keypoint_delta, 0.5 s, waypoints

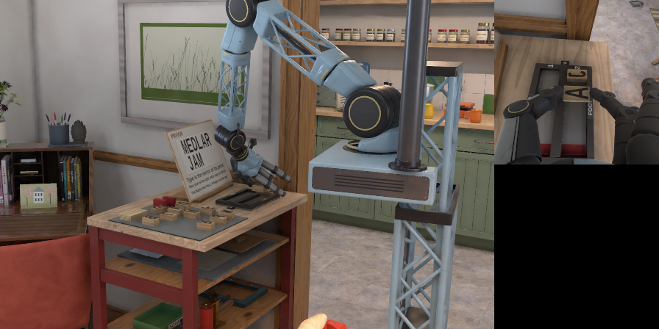R 51 550 2230, 38 72 58, 85 -2 -52, 47, tips 0 -36 175, 30 116 164, 0 34 178, -30 113 166. Base. Camera 616, 0 21 98, 100 -1 0

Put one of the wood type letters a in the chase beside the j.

R510505518513498493488499508t500502500i500500500m500496499r500505495 B500500500
